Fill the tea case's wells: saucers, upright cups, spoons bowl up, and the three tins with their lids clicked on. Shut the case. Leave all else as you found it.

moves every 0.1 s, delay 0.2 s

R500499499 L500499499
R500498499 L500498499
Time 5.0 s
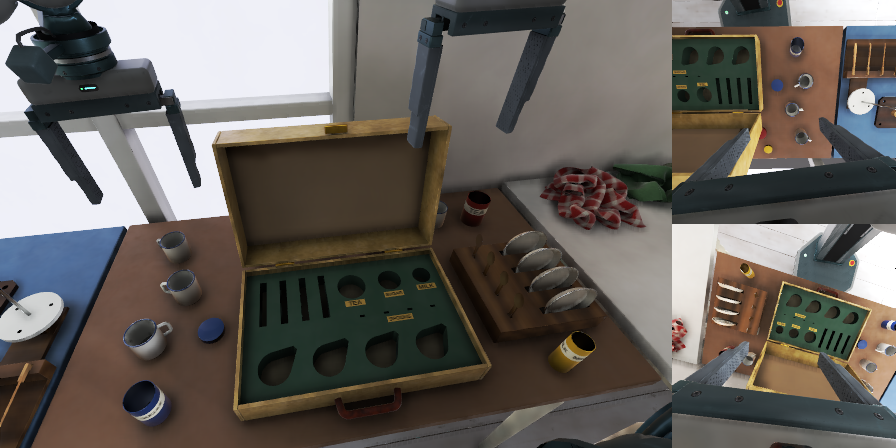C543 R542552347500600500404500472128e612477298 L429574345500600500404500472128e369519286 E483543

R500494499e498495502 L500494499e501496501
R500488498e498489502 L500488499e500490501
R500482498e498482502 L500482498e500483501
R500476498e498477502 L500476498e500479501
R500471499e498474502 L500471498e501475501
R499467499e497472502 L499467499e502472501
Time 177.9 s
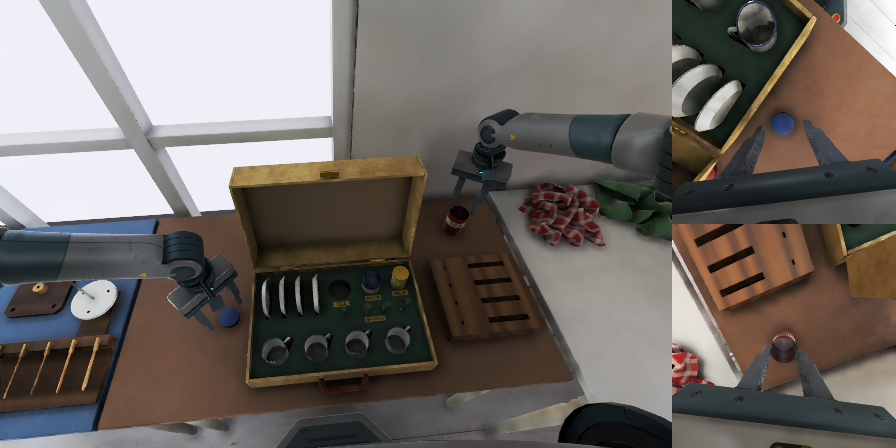C553 R589674393500600500409500542046e620567324 L432688322500600500436500423072e361582294 E495553

L500525501
L500518501
L500512500
hold
L499502499
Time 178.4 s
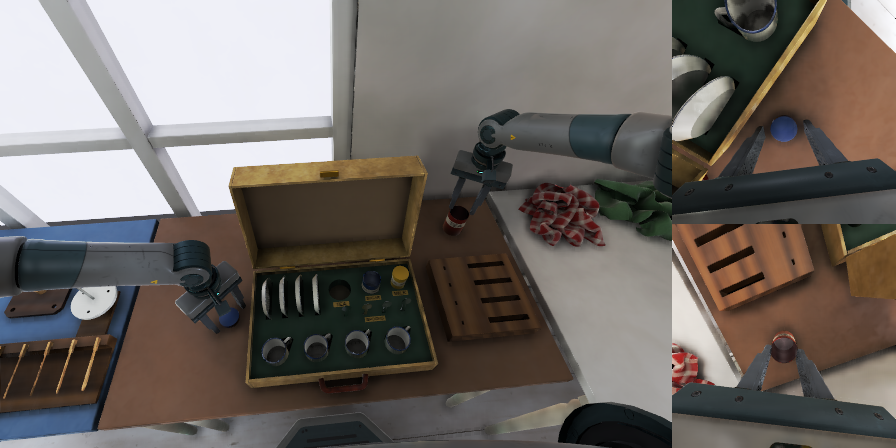C553 R589674393500600500409500542046e620567324 L432698323500600500436500423072e364588294 E495553

hold
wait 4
L501500499
hold
hold
hold
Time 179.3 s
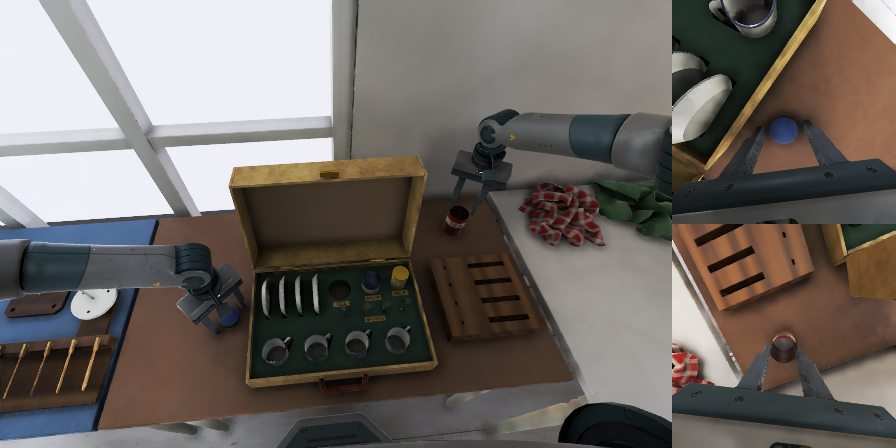C553 R589674393500600500409500542046e620567324 L432699324500600500436500423072e364588294 E495553

L500499499500500500460
L500499499500500500460
L500499499500500500460
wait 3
L500499499500500500460
L500499499500500500490
L500497499500500500490
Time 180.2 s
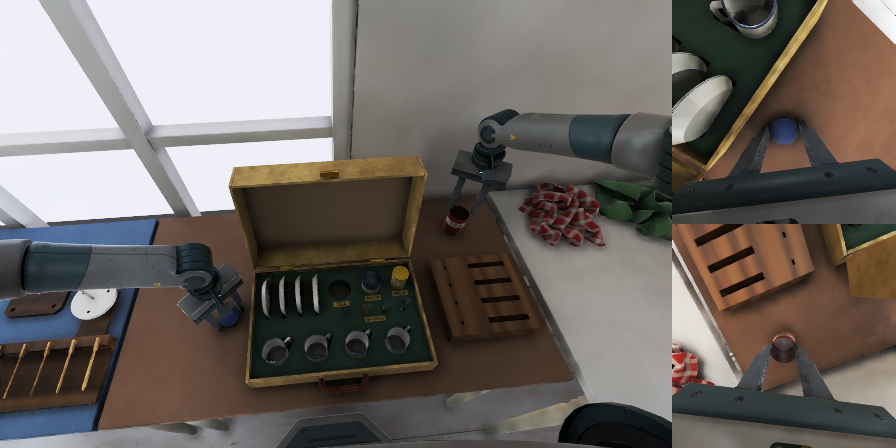C553 R589674393500600500409500542046e620567324 L432699324500600500436500423049e364588294 E495553

L500486499500500500490
L500472499
L502452500500501500500
L508437501
L522432503500502500500e503468518
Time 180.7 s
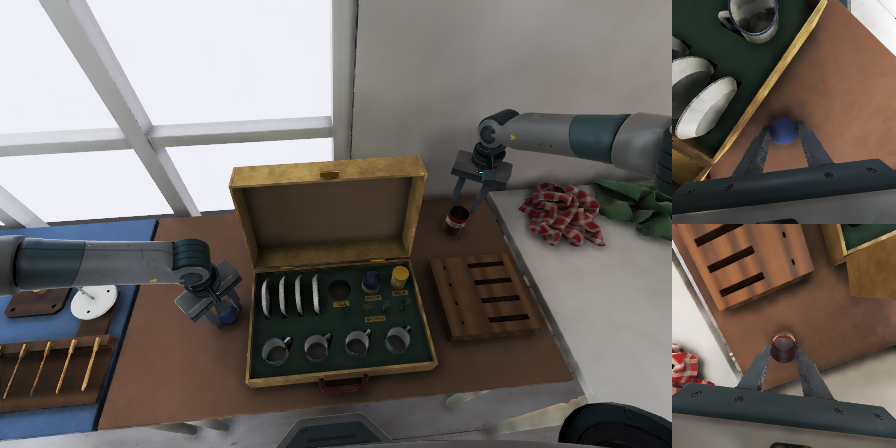C553 R589674393500600500409500542046e620567324 L432691323500600500436500423049e362584294 E495553

L538437506499503500500e519473531
L556454510499505500500e537484543
L569470513499506500500
L576485514500507500500
L579493514500507500500
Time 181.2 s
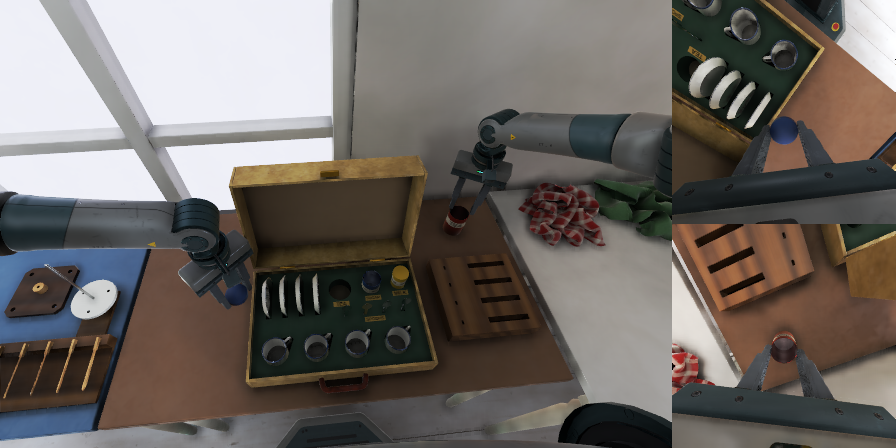C553 R589674393500600500409500542046e620567324 L449668327500600500432500427049e371575306 E495553

L580497514501507500500
L580499514501506500500
L580499514501506499500
L580499514500506499500
L580499514501507499500e578504521
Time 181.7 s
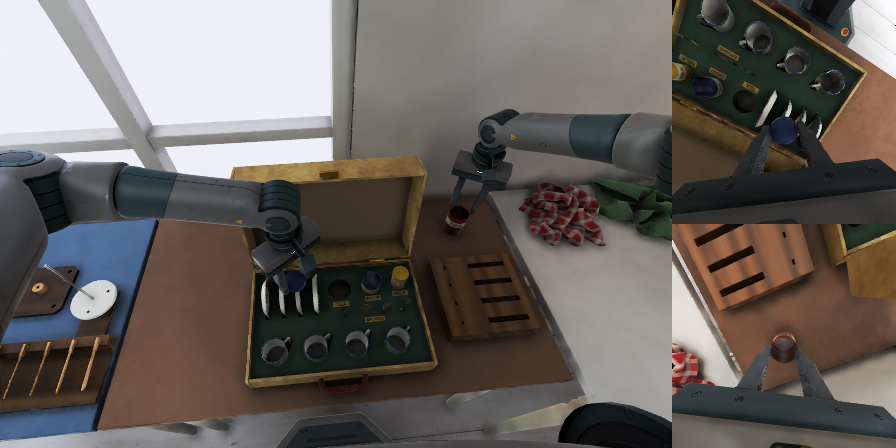C553 R589674393500600500409500542046e620566323 L483666333499600500425499434049e401579323 E495553

L579499514501507499500
L574500513501506499500
L565503511501505499500
L545507508501504499500
L526511505
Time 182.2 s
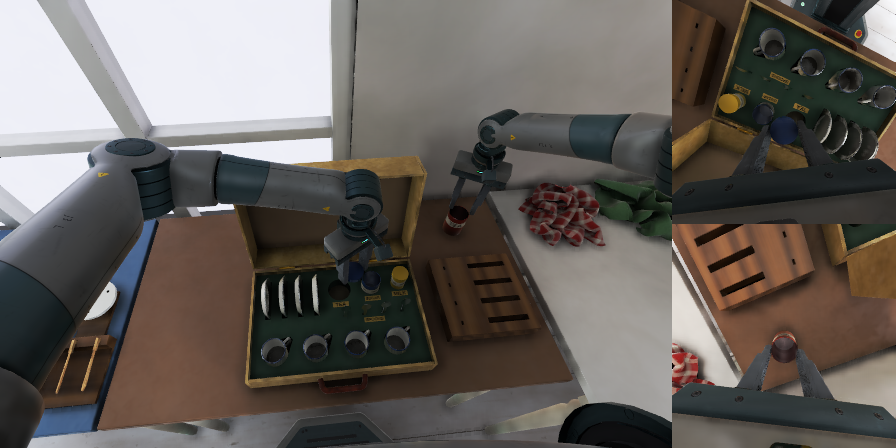C553 R589674393500600500409500542046e619567323 L515667339499600499419499441049e433581329 E495553

L510511502
L503509500
hold
hold
hold
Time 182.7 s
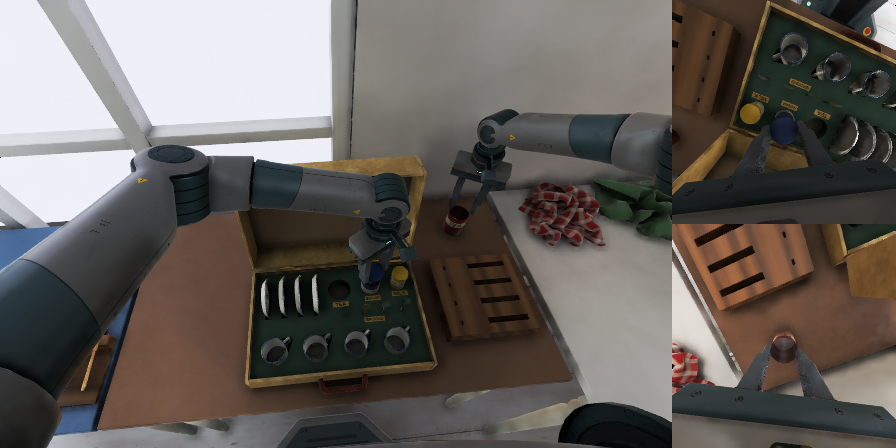C553 R589674393500600500409500542046e619566323 L522671341500600500418500443049e440583329 E495553

hold
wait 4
L498499499
hold
hold
hold
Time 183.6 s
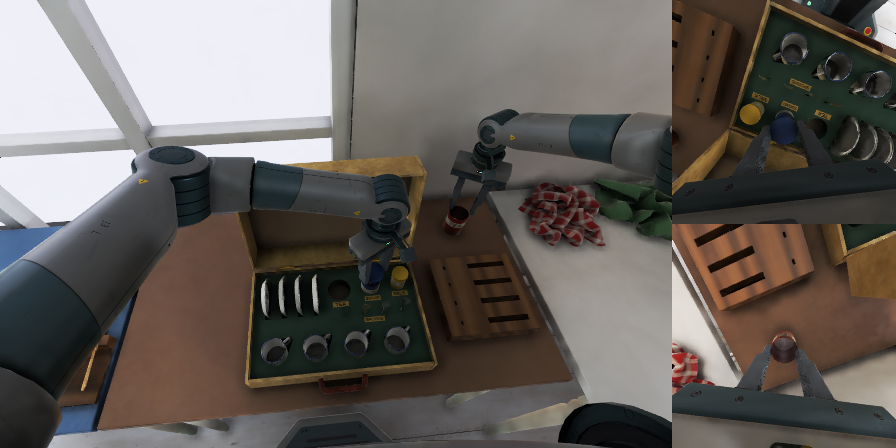C553 R589674393500600500409500542046e619567323 L522672341500600500418500443049e440584329 E495553

R499498499500500500532
hold
hold
hold
R499500499 L499500499
R499510500 L498510499
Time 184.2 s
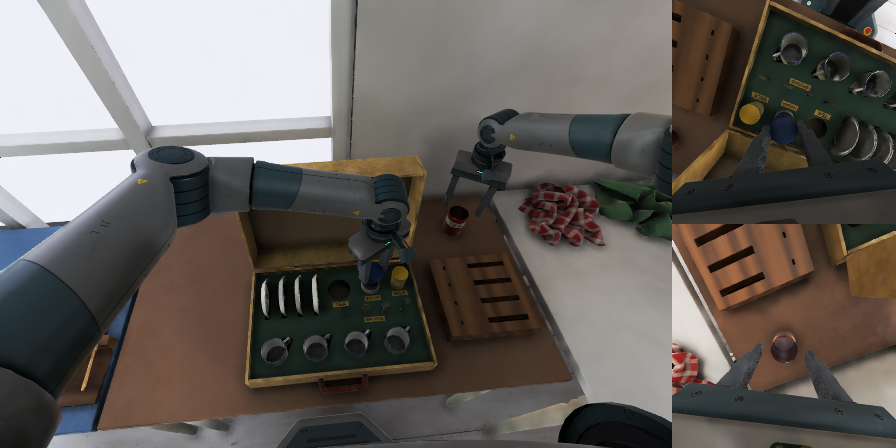C553 R589674393500600500409500542078e619567324 L522672341500600500418500443049e440584329 E495553

R499520501 L498520499
R499525501 L498523499
R498523501 L499519499
R499517500 L499515499
R499511499 L500513498
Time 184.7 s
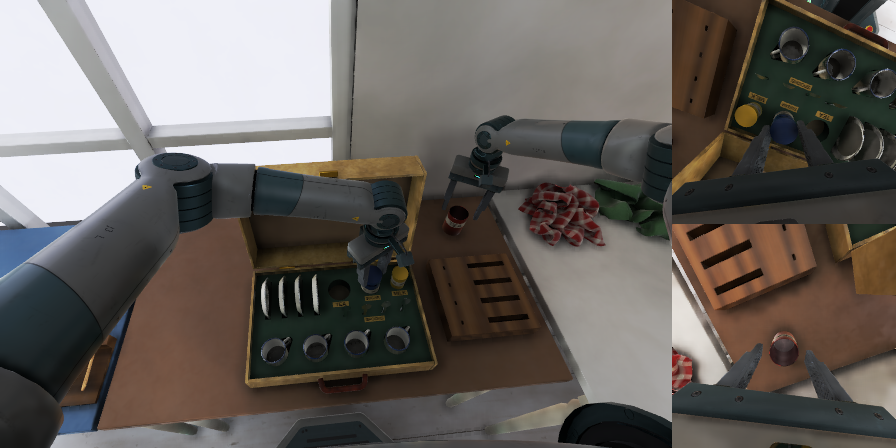C553 R589679394500600499409500542078e617570324 L521677341500600500418500443049e440586328 E495553

L499513499
L499512499
L499511499
L499508499
L499499499
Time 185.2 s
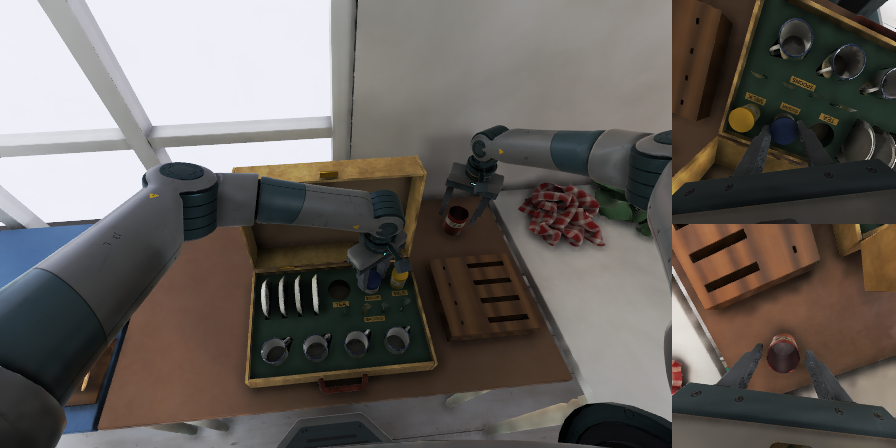C553 R589685394500600500409500542078e615574325 L522682341500600500418500443050e441590327 E495553

L499491499
L499487498
L499487498
L499491498
hold
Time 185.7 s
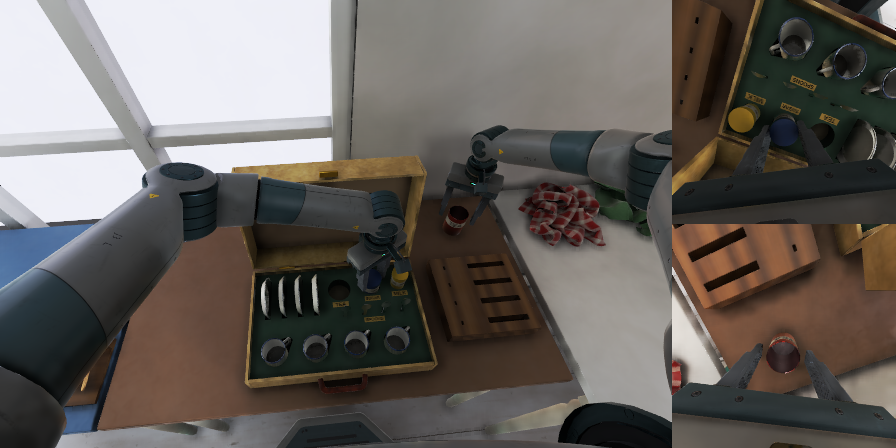C553 R589685394500600500409500542078e615574325 L522681341500600500418500443049e441588327 E495553

hold
hold
L499506499
L499511499
L499511498
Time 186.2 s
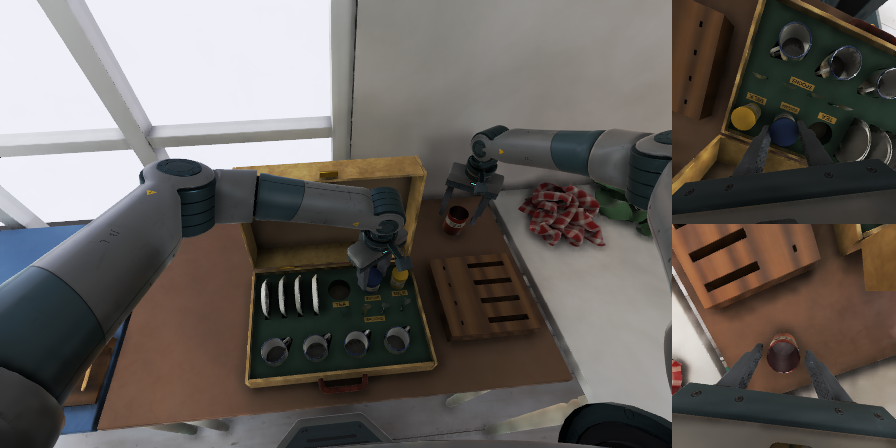C553 R589685394500600500409500542078e615574325 L522680341500600500418500443049e441588327 E495553

L499506499
hold
hold
hold
R499498499500500500460 L499499499500500500511
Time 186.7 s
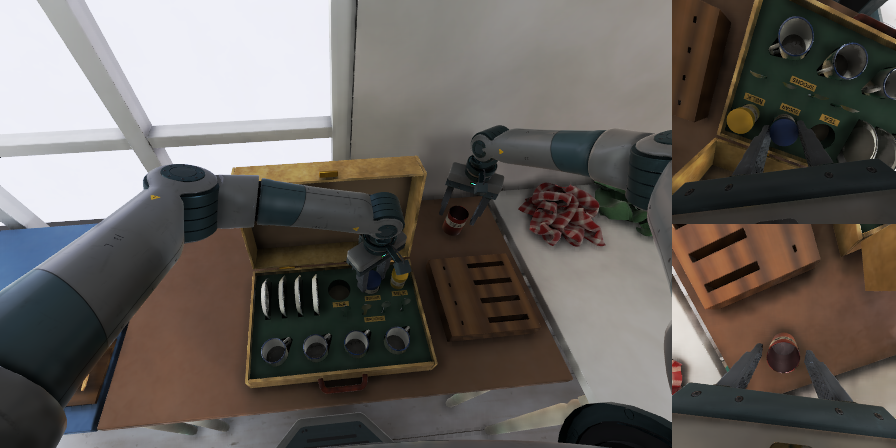C553 R589685394500600500409500542078e615574325 L521683341500600500418500443049e441590326 E495553

R499498499500500500460
R499499499500500500460
R499499499500500500490
R499497498501500500490 L499496499
R499486497501500500490 L499486499
R498472494 L496472498
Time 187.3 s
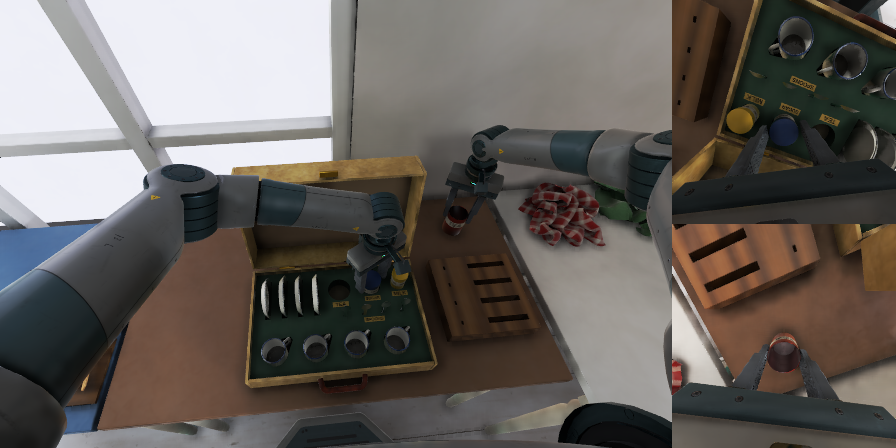C553 R589685394500600500409500542055e615574325 L521683341500600500418500443060e441590326 E495553

R492456483 L482459495498497499500
R486448468 L465453491496494497500
R478449452e530465484 L445461487493491495500
R473455441 L431474484492489493500
R470464433 L423487482491487493500
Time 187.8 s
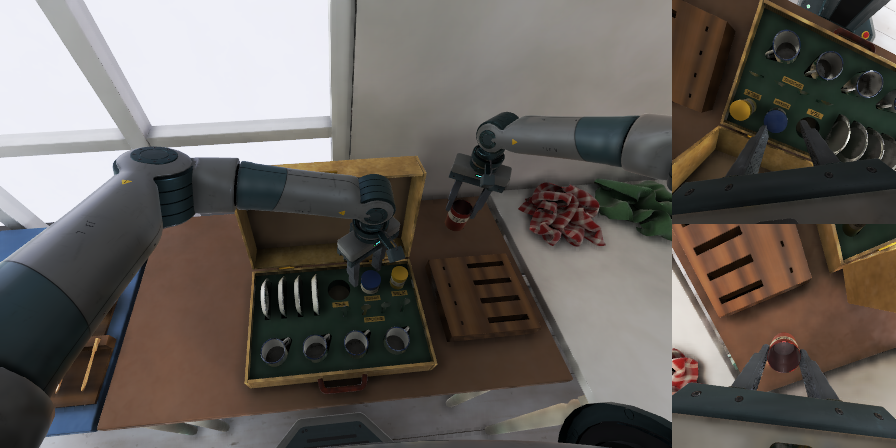C553 R585669386500600501409499542055e625562320 L512668339503600497421500438060e427582329 E495553

R468470430 L421494481491486492500
R464474431 L421498481491486492500
R458477434 L421499481491486491500
R448479442e491493509 L421499482492487491500
R439483451 L421499482492487491500
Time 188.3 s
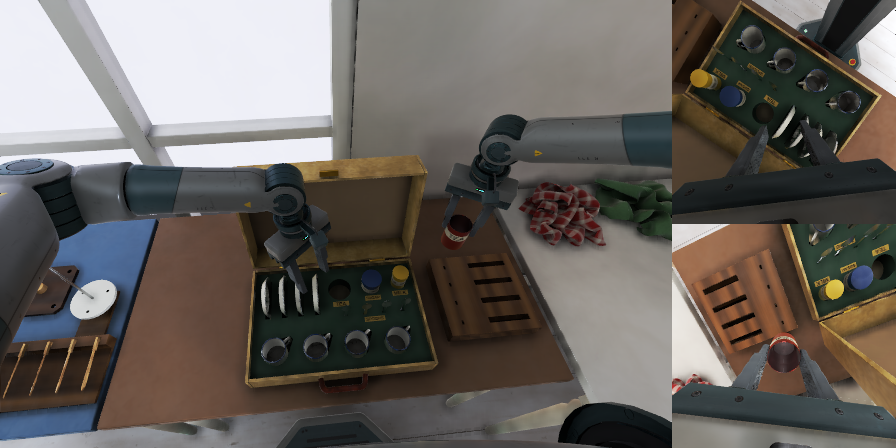C553 R573656361500600501409499542055e634554313 L483664333515598487433501425060e396582320 E495553

R430487463 L421499483493487491500
R425491473 L421499485493486490500e433489436
R422494481 L423502492493485489500
R421496485e433505543 L427505504493484488500
R421498487 L443512527494484488500
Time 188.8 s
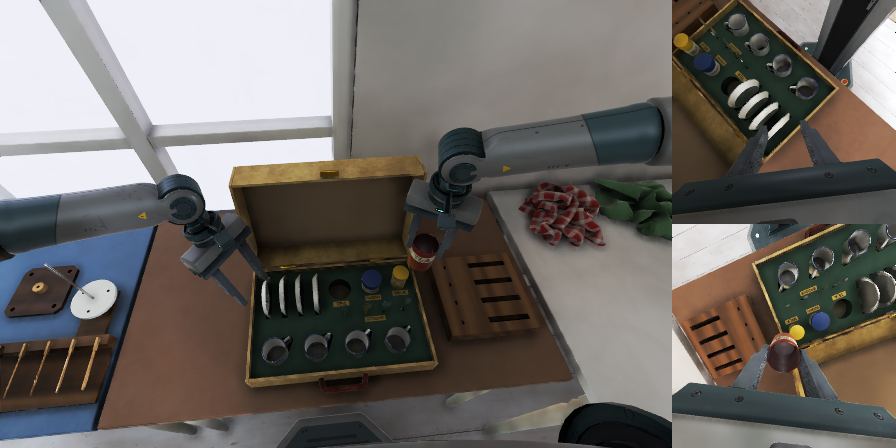C553 R543651344500600500409500542055e620554325 L447665326534592481452500412060e358579291 E495553

R422502489 L462518550495485488500
R426514490 L485523566497488490500
R433528491 L502525574498490492500
R450542493 L512526576499491493500
R468548495e462535504 L516525576499491494500e559527549
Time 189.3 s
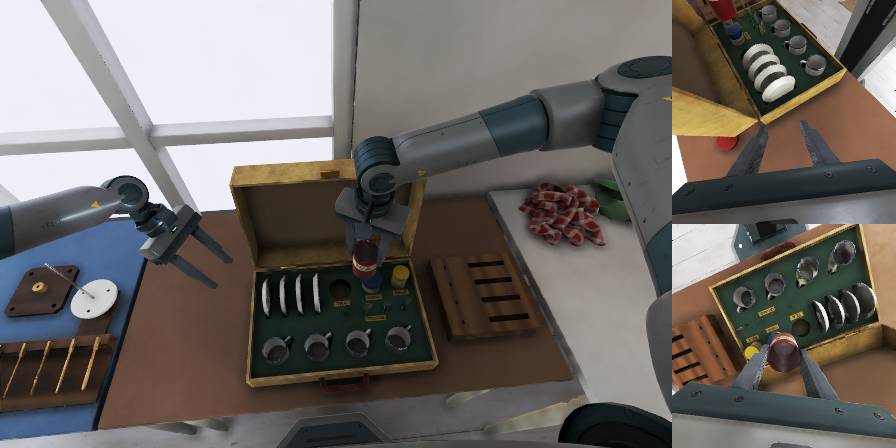C553 R511654340501600500409501542055e591560340 L432672346553583483470500405060e358585288 E495553

R485542496 L517524568499492495500e563524548
R495531498 L517522561500493496500
R500520498 L516520544500495497500
R501512499 L516517526
R501506499500500500500 L513513511501498500500
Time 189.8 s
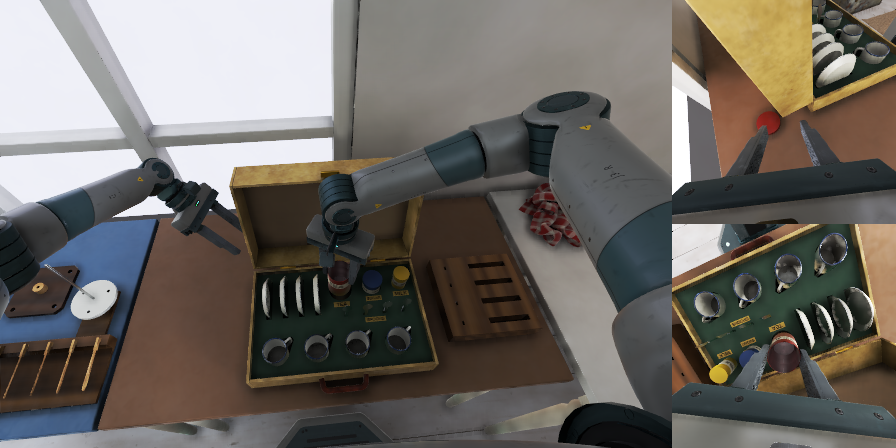C553 R502670338500600500409500542055e581570340 L437682372561578487480499402060e378594303 E495553

L510509503
L506505500
hold
hold
hold
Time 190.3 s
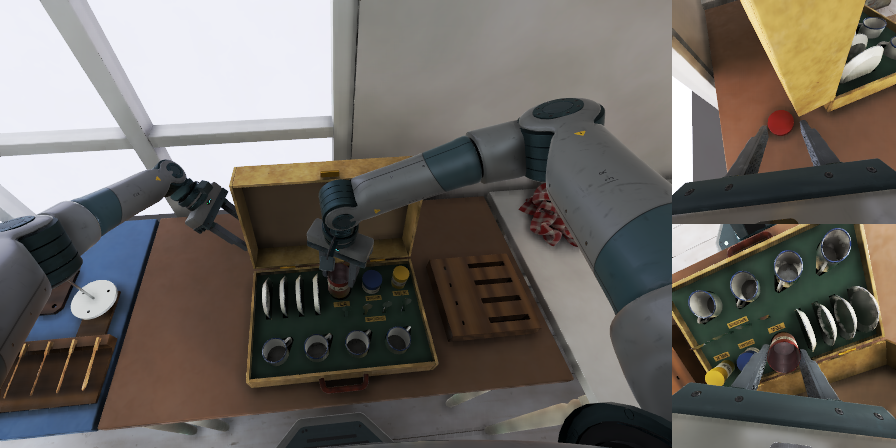C553 R502672338500600500409500542055e580572340 L441687377562578489482500402060e388598308 E495553

hold
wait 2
R501499499
R502499499 L502498498
R503500499
hold
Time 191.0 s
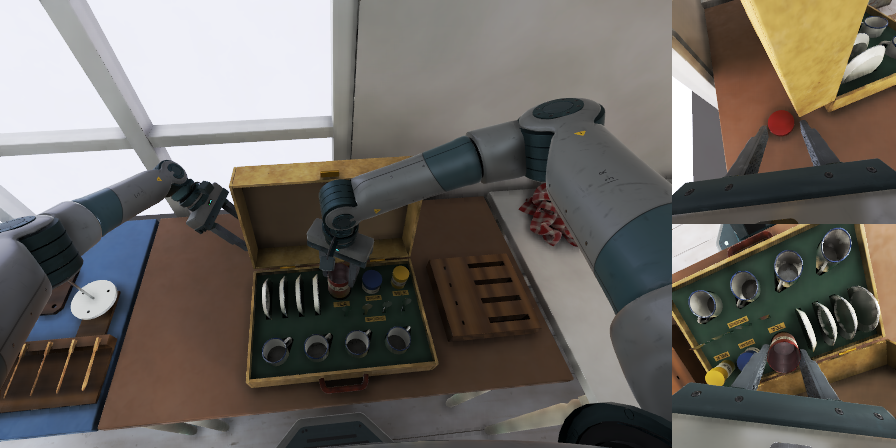C553 R502672338500600500409500542055e580572340 L441687377562578489482500402060e388598308 E495553

hold
hold
R500501499
R500505499
R501511499
R501517499
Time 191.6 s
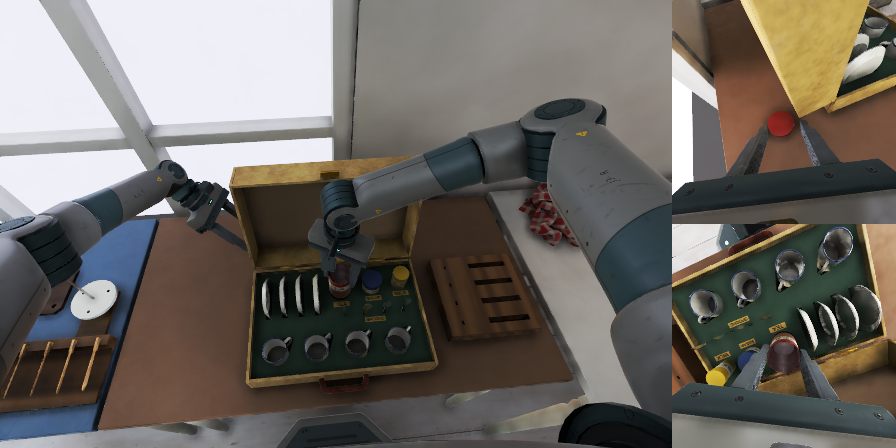C553 R502673338500600500409500542055e581573340 L441687377562578489482500402060e388598308 E495553

R501523499
R501525499
R501518499
hold
R500502499
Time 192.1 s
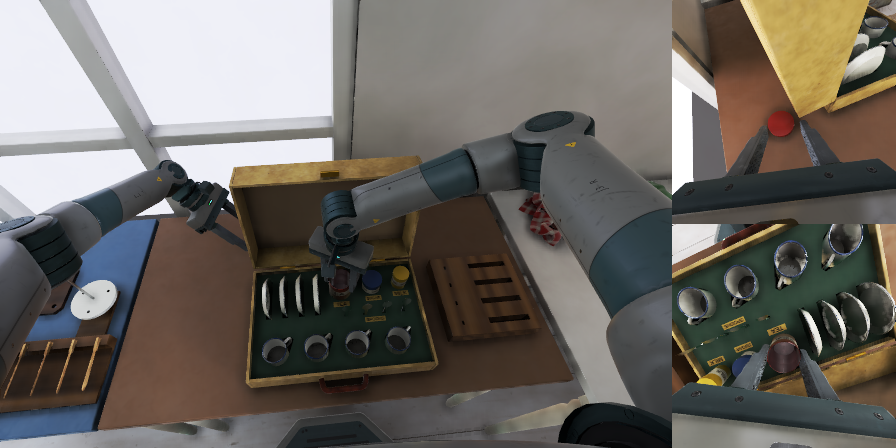C553 R502681338500600500409500542055e579579338 L441687377562578489482500402060e388598308 E495553

hold
hold
R500500499500500500511 L501499499500500500522
hold
hold
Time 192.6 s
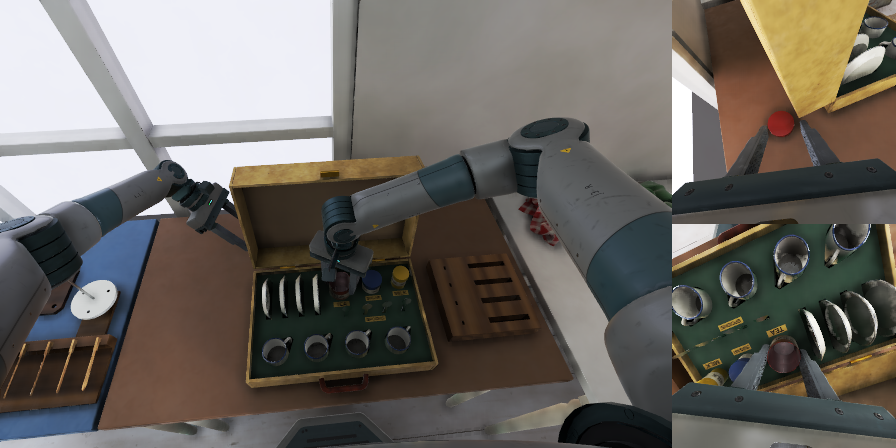C553 R502683338500600500409500542057e579579338 L441687377562578489482500402060e388598308 E495553

hold
R501492499 L497493496500497501500
R501481499 L491484491500493503500
R507473500 L481480484500486506500
R517473499 L472484475500479509500
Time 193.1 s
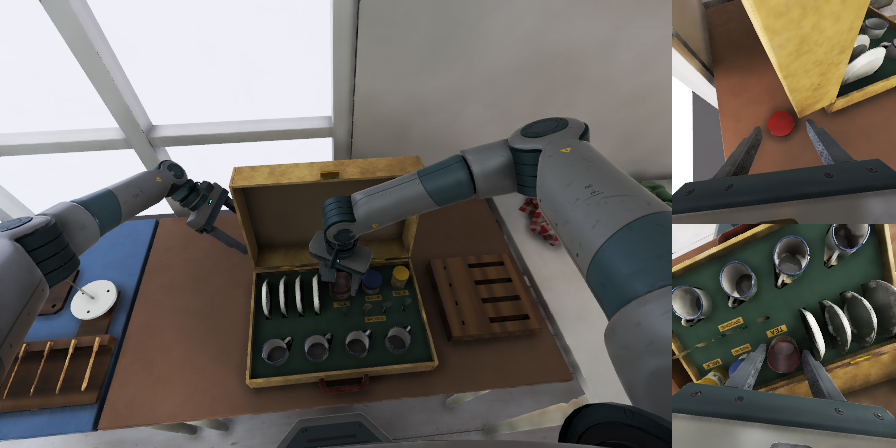C553 R502681338500600500409500542066e579578338 L440686376561579491485500401082e384597306 E495553

R529476499 L466489469500473511500e439471459
R540480499 L464494466499470512500e446467461
R550483499 L464497466498468512500e456467467
R558487500e552481485 L465501467496467512500
R561488500e555481481 L470501473495466512500
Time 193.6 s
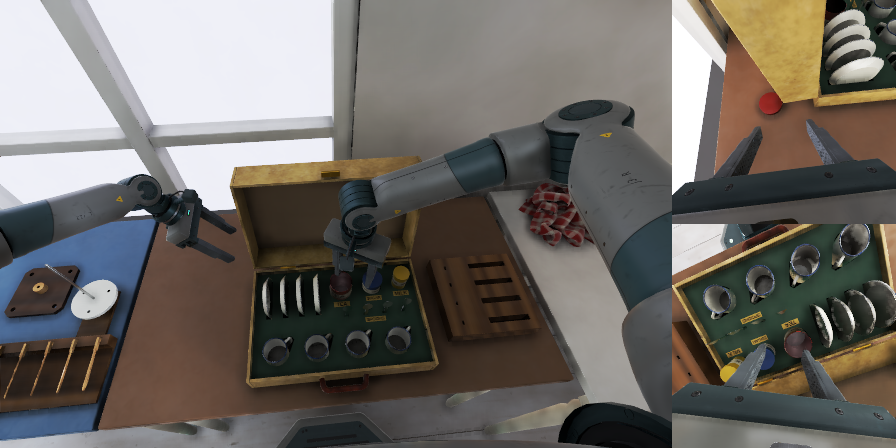C553 R515671338500600500409500542066e593570337 L426682365547588511523500403082e360584290 E495553

R562489500e555482477 L475501479493465512500e488496485
R566489499e558483472 L480501486491463512500e497508491
R572488499e562481465 L483502491489460512500
R576487499e563480459 L487501497487457512500
R579487499e561481454 L493500502485456511500
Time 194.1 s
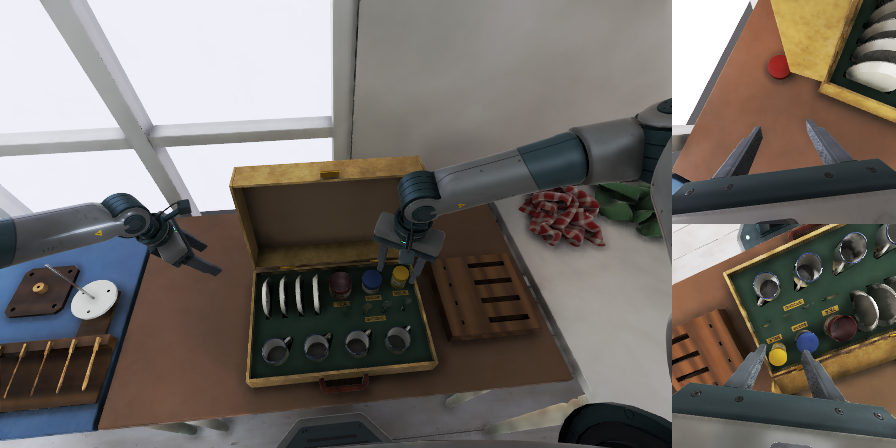C553 R542666339500600500409500542066e618562326 L415683357522596519569499427082e354581284 E495553

R578487500e558483450 L500499506484456510500
R576488499e552484449 L504499510483456508500
R566489499 L508498512482456505500
R552491499 L512498514481456502500
R533493499 L515498515481457500500
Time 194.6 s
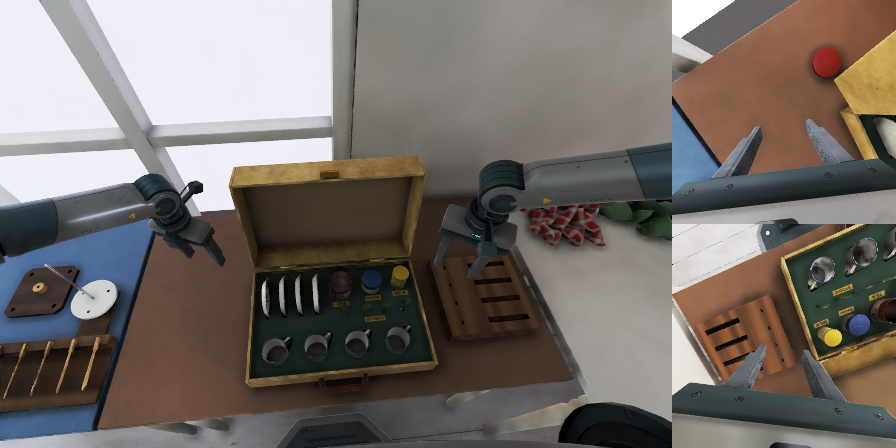C553 R571662339499600500409499542066e638556309 L414683359502600504597499478082e361583293 E495553

R517496499 L517498517482457498500
R506498499 L520498518483457495500
L522497519484456493500
L527497521485456491500
L531497523486457489500
